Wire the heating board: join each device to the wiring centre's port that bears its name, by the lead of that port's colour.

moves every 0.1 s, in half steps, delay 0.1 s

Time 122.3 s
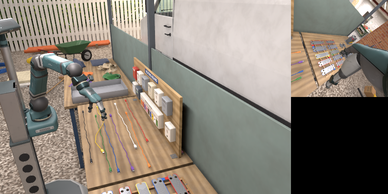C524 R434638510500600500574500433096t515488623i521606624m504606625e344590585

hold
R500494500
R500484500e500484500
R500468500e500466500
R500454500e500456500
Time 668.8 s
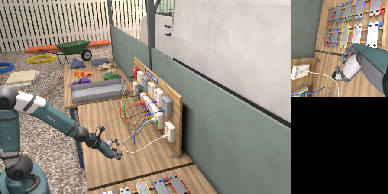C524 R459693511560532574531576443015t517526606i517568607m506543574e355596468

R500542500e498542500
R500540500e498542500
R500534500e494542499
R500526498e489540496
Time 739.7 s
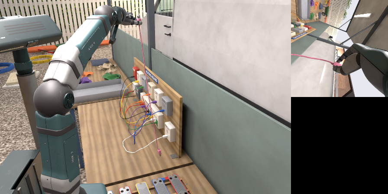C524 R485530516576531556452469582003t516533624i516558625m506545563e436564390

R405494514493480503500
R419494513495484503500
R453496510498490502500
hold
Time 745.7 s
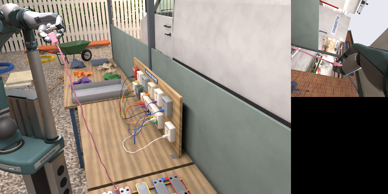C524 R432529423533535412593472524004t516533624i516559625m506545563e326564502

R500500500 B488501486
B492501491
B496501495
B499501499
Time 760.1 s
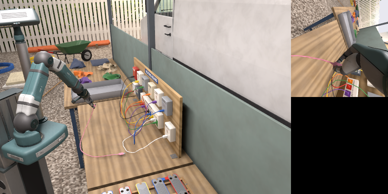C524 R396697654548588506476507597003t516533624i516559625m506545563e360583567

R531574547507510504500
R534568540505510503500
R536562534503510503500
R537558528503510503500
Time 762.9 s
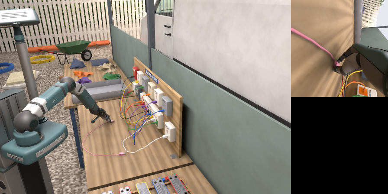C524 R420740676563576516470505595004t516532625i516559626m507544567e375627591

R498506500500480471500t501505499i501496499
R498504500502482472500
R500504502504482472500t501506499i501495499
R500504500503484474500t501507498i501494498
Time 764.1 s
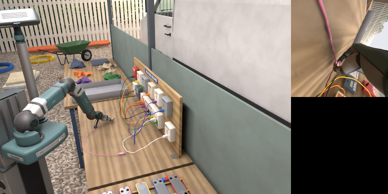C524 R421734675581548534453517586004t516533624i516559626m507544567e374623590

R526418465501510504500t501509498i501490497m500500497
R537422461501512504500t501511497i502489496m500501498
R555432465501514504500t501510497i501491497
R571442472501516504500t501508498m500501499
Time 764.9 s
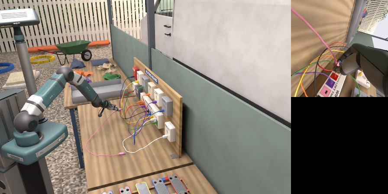C524 R442709665582553522467513594005t516533625i516559626m507545563e380607579

R592492520500510500500t501509497
R588494521500508498500t501511497i502489496
R579496521500506498500t501513496i502487495
R569496521500506500500t501515495i502485494
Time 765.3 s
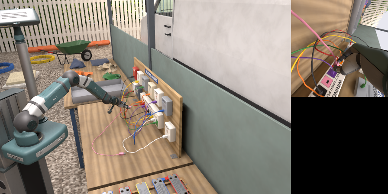C524 R464707669584553515475513596004t516533625i516559626m507545563e389618580

R561498519500506500500t501517495i502484494
R555498520t502519494i503483493
R548500516500504498500t501519493i503482493
R540500513
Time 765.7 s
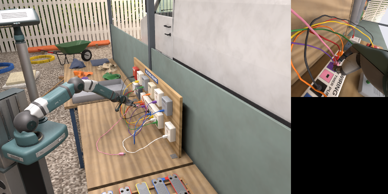C524 R475707673584553512478513597004t516533625i516558625m507545563e392626581

R525498507502502500500t500517494i502485494
Rt500511497i502490497
Rt500509498i502491498
R498500500
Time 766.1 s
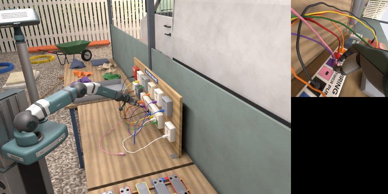C524 R481707675584553510480513597004t516533624i516559625m507545563e394633581

hold
Ri501490496
hold
hold
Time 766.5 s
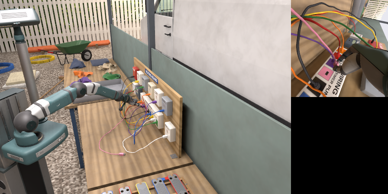C524 R481707675584553511480513597004t515533625i516559626m507545563e394633581

R508508493504508509500
R515516487508516520500
R517520485511520525500
R517514487511520523500
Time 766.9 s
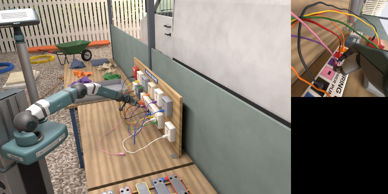C524 R482709673581558508484509598004t515533625i516559625m507545563e395635581

R519512490508516520500
R518508494507514516500
R513506499504508509500
R508500502
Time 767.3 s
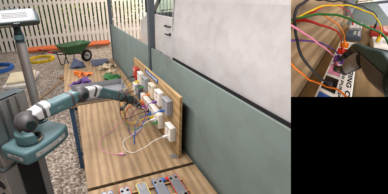C524 R486712671571570502497500600004t515533625i516559625m507545563e397641580

R503500503
R503500503t501510497i501492498
R503500503
R503500503
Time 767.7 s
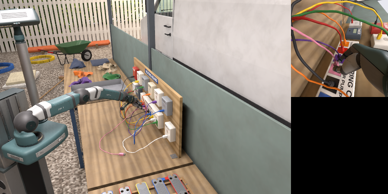C524 R487712672571570502497500600004t515533625i516559625m507545563e398643580

R506500501
R508500500t501508498i502490497
Rt501509497i502489496
Rt500511497i502487496
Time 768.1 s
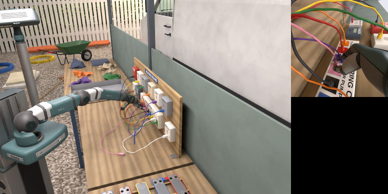C524 R488712672571570502498500600004t517534624i516560626m507545563e398646580

Rt500513496i502486495
Rt500515495i502485494
Rt500517494i503483493
Rt500519493i503481492
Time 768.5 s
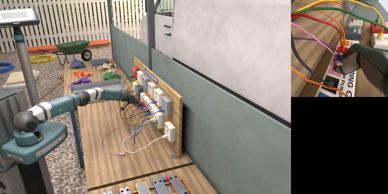C524 R488712672571570502498500600004t517533624i516559625m507545563e398646580

Ri503481493
hold
hold
hold
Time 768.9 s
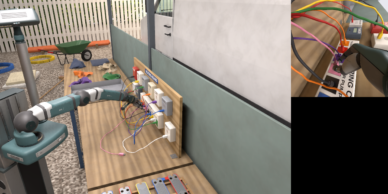C524 R488712672571570502498500600003t517534624i516559626m507545563e398646580

Rt499516495i503483494
Rt499513496i502485495
R505500495500502500500t499511497i502487496
R506498493t499510497i502489496
R506498491t499509497
R508500490t499508498i502490497
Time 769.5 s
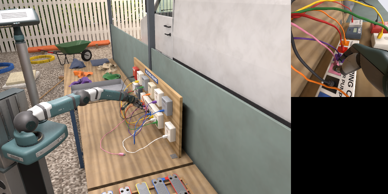C524 R488712672571570501498500600004t517534624i516559626m507545563e398645580

R510500490i501491497
R510498490
R510500492t500508498
R511500494502502500500i501492498
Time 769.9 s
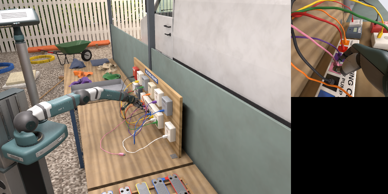C524 R488712671571570501498500600004t516533625i516559625m507545563e398644579

hold
hold
Rm500499501
hold
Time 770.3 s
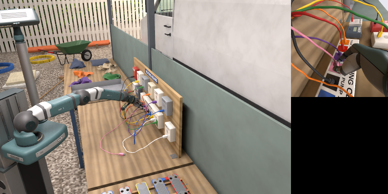C524 R489712671571571501499500600004t516533625i516559626m507544564e398645579

hold
Rt501514496i502487496m500500501
Rt502521493i503479492
R513498495t502524491i503476490
R516498493m500500499
R516502493500502500500i503476490
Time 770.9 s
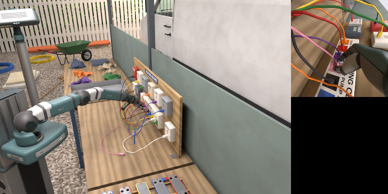C524 R489712671571570501499500600003t516534625i519559626m507545564e398645579

R513508495
R513506495
R513500495
R514498493t503524491i503477490m500501499
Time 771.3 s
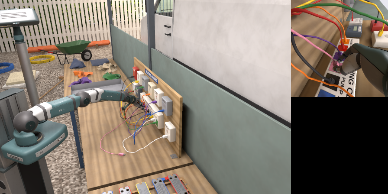C524 R490712671571571501499500600003t516533625i517558626m507544563e399648579

R514500493
hold
hold
R510500492t503522492i504480492
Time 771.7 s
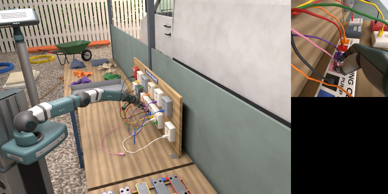C524 R490712671571571501499500600003t516533625i516558625m507545562e399648579

R506500489t502518494i503483494
R506500489t502515495i502486495
R506502489t501513496i499487495
Rt503511497i500488496
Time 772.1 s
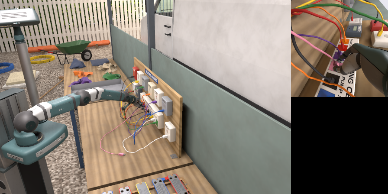C524 R490712670571570501499500600004t516534625i517560626m507545562e399646579

R511500488t503510497i500489496
Rt504509497i501490497
R512500490
Rt504508498i501491498
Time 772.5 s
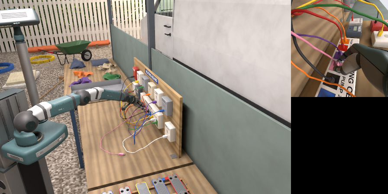C524 R490712670571570501499500600004t515533625i516560626m507545562e399645579

Rt503508498
Rm500500501
hold
Rt503507498
Rm500499501
Rt503509497i501489496
Rt503517494i502482493m500499502
Rt504523491i504475489m500500501
R508498491t504524491m500500499
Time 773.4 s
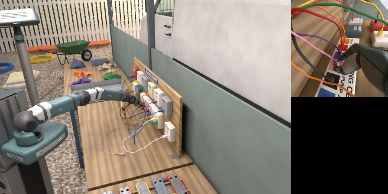C524 R490712670571570501499500600003t516534624i516560626m507544565e399646579

hold
R510500492t505523491
R512502492
R514502493
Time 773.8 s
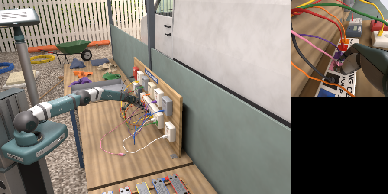C524 R490712670571570501499500600003t515534624i516560625m507544563e399646579

R514498491
R514498491
hold
hold
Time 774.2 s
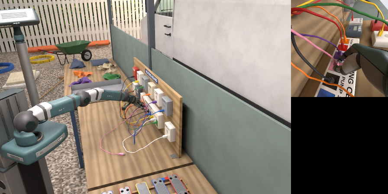C524 R490712670571571501499500600003t516534624i516560625m507544563e399647579

R505500495t503518494i503482493
R498500500t501506498i501494498
Rt500499500i500501500
R501500496500500500500t500497500i499503500
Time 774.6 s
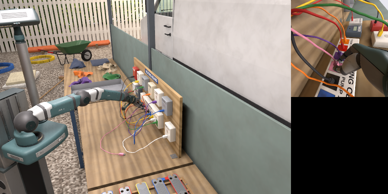C524 R490712671571571501499500600004t516533624i516561626m507544563e399646579

Rt500496500i499504500
R498500498i500503500
R492500498
R484500497m500500501
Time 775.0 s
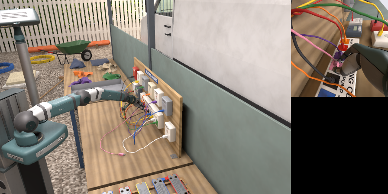C524 R489713670571571501499500600010t516530624i515565626m507544563e398645579

R481500494500498500500t500499500m500500504
R480504490m499498507
R480504490m499499508
R482502490500498500500
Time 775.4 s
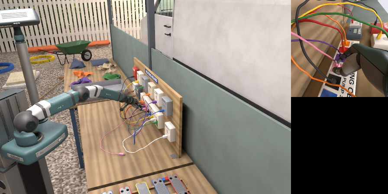C524 R485713669571571502498500600010t516529624i515565626m507543568e398639579

R489500496m500501504
Rm500500502
R500500500m500500502
hold
Rt499505500i500494500
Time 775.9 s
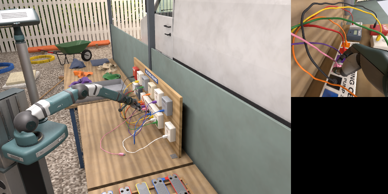C524 R483713668571570502497500600010t516529624i516565626m506543573e397635579

R500498500
R500498502i500493500
Rt500504500i501493500
Rt500504500i501493500
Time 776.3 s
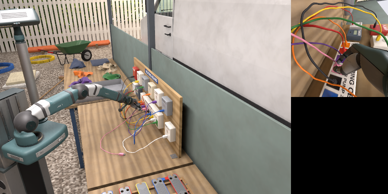C524 R483713668571571502497500600002t515534624i516558626m506543574e397635579

R500500500t500504500i501493499
Rt500504500
Rt500505500i500498499
Rt500501499i500497499
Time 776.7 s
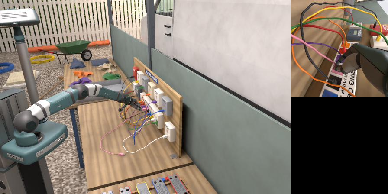C524 R483713669571571502497500600000t515537625i516554626m506543574e397635579

R506500501t501509497i502488496m500500499
R512500503t502517493i504479492m500500497
R516500501500502500500t502523491i505476489
R520498502m500500497
